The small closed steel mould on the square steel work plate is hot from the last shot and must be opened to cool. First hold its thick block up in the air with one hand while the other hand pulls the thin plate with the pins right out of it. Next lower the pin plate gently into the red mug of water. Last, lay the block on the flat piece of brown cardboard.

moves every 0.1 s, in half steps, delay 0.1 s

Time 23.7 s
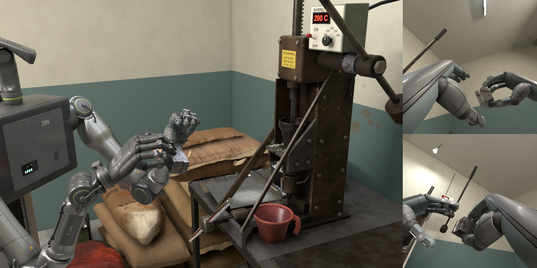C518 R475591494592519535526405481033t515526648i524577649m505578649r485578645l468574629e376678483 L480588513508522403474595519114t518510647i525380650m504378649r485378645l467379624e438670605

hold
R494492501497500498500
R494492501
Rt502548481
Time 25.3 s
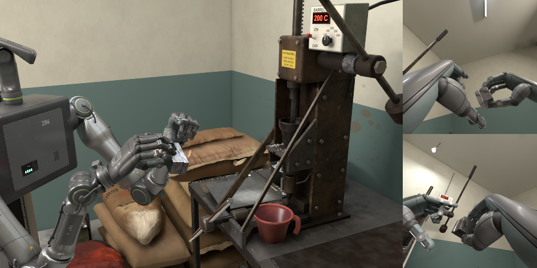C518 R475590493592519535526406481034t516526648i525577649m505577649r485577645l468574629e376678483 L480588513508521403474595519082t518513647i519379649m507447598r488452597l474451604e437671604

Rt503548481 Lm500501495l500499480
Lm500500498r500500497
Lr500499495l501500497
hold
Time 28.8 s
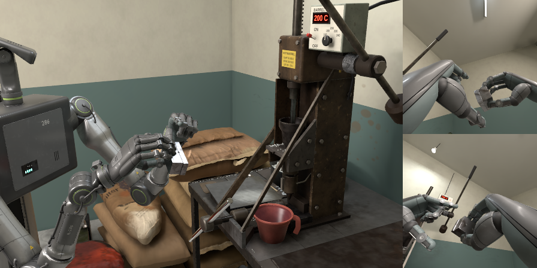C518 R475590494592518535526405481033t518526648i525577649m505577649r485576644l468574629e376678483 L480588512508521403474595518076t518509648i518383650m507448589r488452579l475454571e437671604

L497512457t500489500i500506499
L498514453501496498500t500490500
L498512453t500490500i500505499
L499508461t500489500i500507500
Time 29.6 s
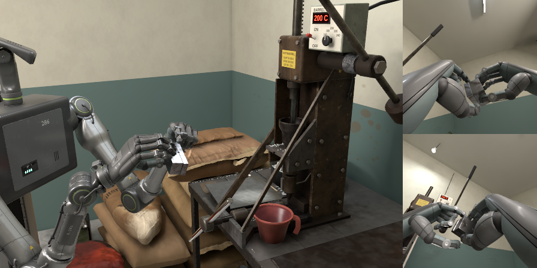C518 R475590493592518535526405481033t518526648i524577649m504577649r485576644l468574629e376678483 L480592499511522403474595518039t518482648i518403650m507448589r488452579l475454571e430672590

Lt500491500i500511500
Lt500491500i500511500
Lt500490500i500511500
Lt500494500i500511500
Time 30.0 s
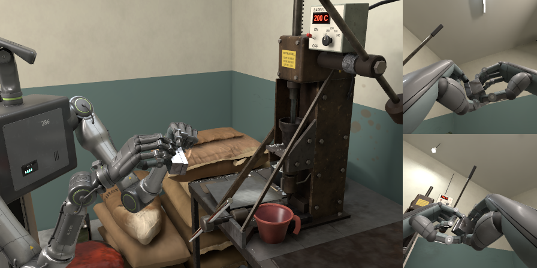C518 R475590494592518535526405481033t518526648i524577649m504577649r485576644l468574629e376678483 L480592499511522403474595518022t518472648i518416650m508448589r488452579l475454571e431671590

Lt500493498i501510498m500500499l500500499
Lt502475492i504526491m500500496r500499497l500500497
Lt504459484i507540482r500500496l501500497
Lt505455481i507543479m500500496l501499497
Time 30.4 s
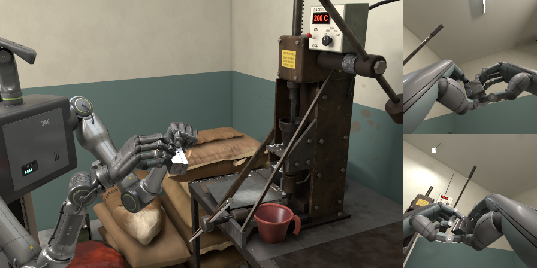C518 R475590494592518535526405481033t518526648i524577649m504577649r485576644l468574629e376678483 L480592499511522403474595518019t518470648i518419650m508448586r488452577l475454569e431671590

Lt505454480i508545479m500500496r500500497l501499497
Lm500500496r500500497l501499497
Lt505455481m500500496r500500497l500500497
Lm500500496r500499497l500500497
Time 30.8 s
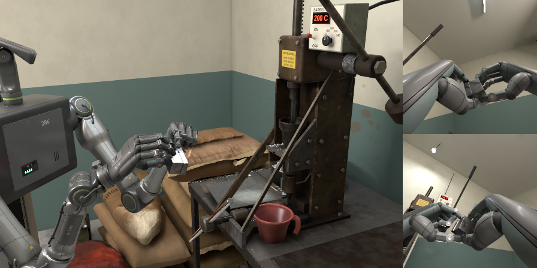C518 R475590494592518535526405481033t518526648i524577649m504577649r485576644l468574629e376678483 L480592499511522403474595518018t518469648i518418649m508448581r488452573l475453566e431671590

Lm500500496r500499497
Lm500500497r500499497l500499497
Lm500499497r500499497
hold
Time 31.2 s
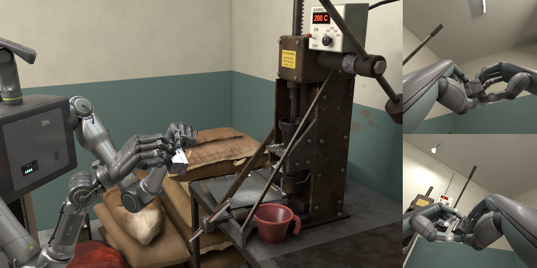C518 R475590494592518535526405481033t518526648i524577649m504577649r485576644l468574629e376678483 L480592499511522403474595519018t518469648i518418649m508448576r489451569l475452562e431671590

Lr499499498l500499499
L498496503501492498500
L499496504504486498500
L501498506505480496500r500498499l500499500
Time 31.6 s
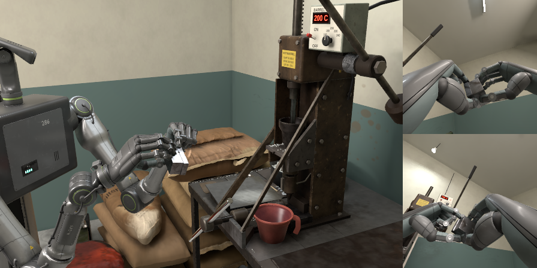C518 R475590494592518535526405481033t518526648i524577649m504577649r485576644l468574629e376678483 L481592499513522403475595518019t518469648i518419649m508447575r488450567l474451561e430671590

L503498507505478496500
L506498506505478496500
Rt501550480 L507498507505480496500
L509500508
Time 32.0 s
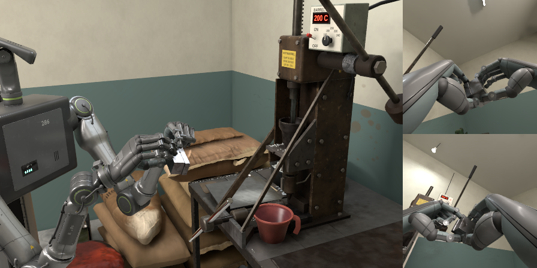C518 R476590494592518535526405481034t518526648i524578649m504577649r485577645l468574629e377678484 L481592500524525406474595519019t520469648i518419649m508447575r488449566l474450561e427672586

L512502510501490498500
Rt505548481i499476491m501489495r501494498 L517502511t501455481
L513498509500496500500
L510498507
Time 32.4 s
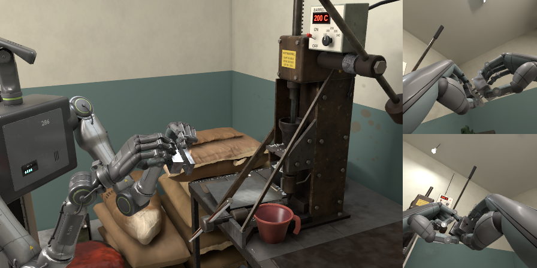C518 R475590493592518535526405481033t519526648i524578649m505577649r485576644l468574629e376678483 L484593501529526408474595518019t519469648i517419649m508447575r488449566l474450561e426673586

L510498507
L510498507
L510496507
L510496507
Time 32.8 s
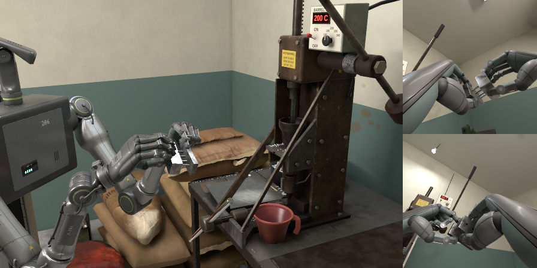C518 R475590493592518535525405481033t520526648i523578649m505577648r485575644l468574629e376678483 L486593502529526408474595519019t519469648i517419649m508447575r488449566l474450561e428672588

Rt502548480i501476491r500497499 L510498507
L507496507
L507498507
Rt500548481 L507496507
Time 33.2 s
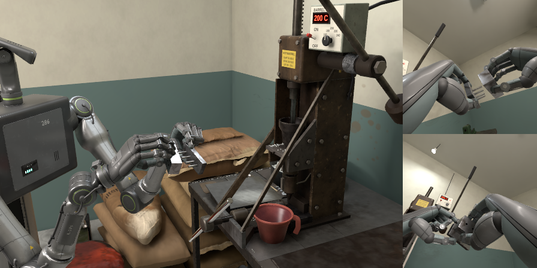C518 R475590494592518535526405481033t521526648i524578649m505577648r485575644l468574629e376678483 L489594503530526408474595519019t518469648i517419649m508447575r488449566l474450561e430672590

hold
hold
hold
hold
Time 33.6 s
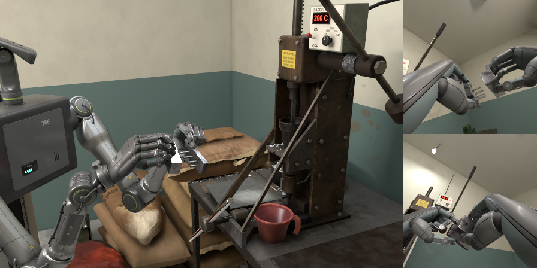C518 R475590494592518535526405481033t520526648i524578649m505577648r485575644l468574629e376678483 L490594503530526408474595519019t517469648i517419649m508447575r488449566l474450561e431672592

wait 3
Rt499548481m500491497 L496494502
hold
hold
L510496507
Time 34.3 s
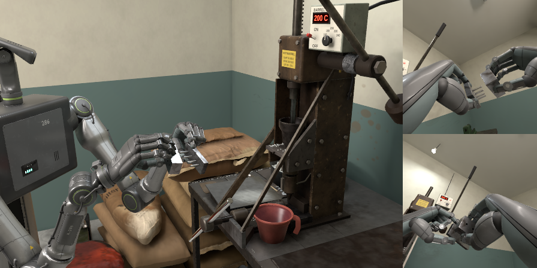C518 R475590494592518535526405481033t519526648i524578649m504577649r485575644l468574629e376678483 L490594503530526408474595519019t517469648i517419649m508447575r488449566l474450561e431672592

L526500515
L548506525
L562510536500498500500
L565518557503494502500
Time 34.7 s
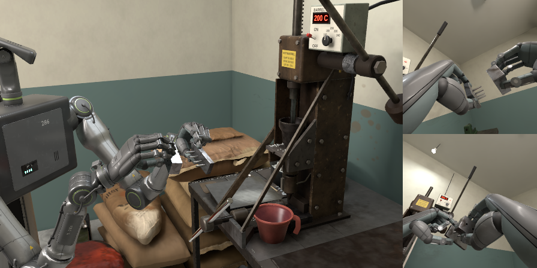C518 R475590493592518535526405481033t519526648i524578649m504577649r485575644l468574629e376678483 L496595506530526408474595519019t518469648i517419649m508447575r488449566l474450561e434671595

L557524581507488507500
L538530602511482512500
L520532611513480513500
L509534616514478514500
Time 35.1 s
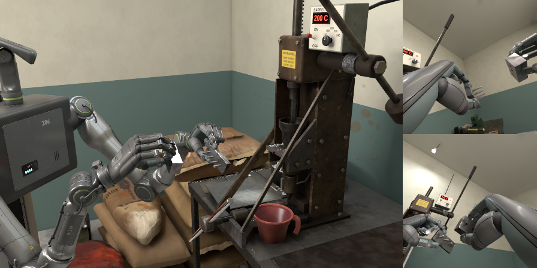C518 R475590494592518535526405481033t519526648i524578649m504577649r485575644l468574629e376678483 L506600520534533412467592522019t517469648i517419649m508447575r488449566l474450561e440670610

L507534617516478515500
Rt499548480 L507534617516478515500
L508534615516478515500
L508536615518478517500
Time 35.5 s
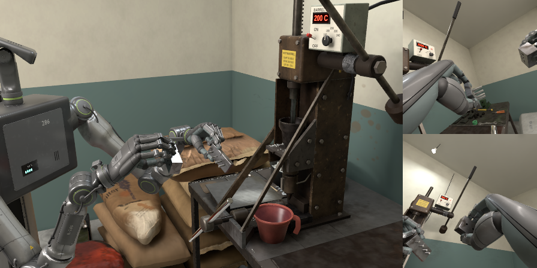C518 R475590494592518535526405481033t519526648i524578649m504577649r485576644l468574629e376678483 L508608541542544421456586525019t517469648i517419649m508447575r488449566l474450561e440671631

L510536612518476517500
L519540609518474519500
L532544600518472519500
L552550585520470520500
